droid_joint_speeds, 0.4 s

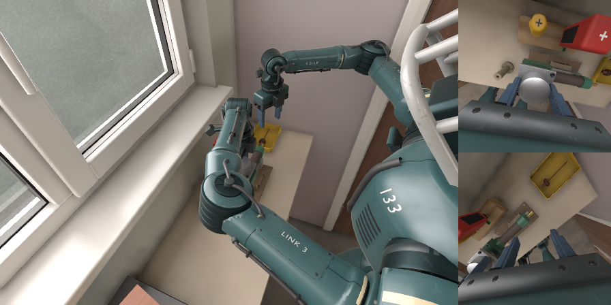R joints 95 58 -89 99 -87 94 -115, 470 -300 252, 1 0 -100, -41 -91 0, 63. L joints 96 -7 -100 63 101 -84 75, 478 -102 212, 0 0 -100, 11 -99 0, 55. Torso joints 383. Base. Camera 203 372 817, 39 -59 -71, -87 -50 -7

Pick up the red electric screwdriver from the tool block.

[0.00, 0.00, 0.00, 0.00, 0.00, 0.00, 0.00, 0.43, -0.02, 0.00, -0.01, 0.01, -0.01, 0.02, 0.01, 0.57, 0.000, 0.000, 0.000, 0.000]
